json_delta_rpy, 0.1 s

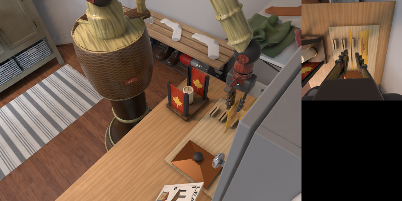R 568 321 163, 3 1 -100, 93 36 4, 23. Camera 973 -172 956, -60 20 -78, 44 89 -10

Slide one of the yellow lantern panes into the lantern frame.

{"arm": {"grip": 0.00}}
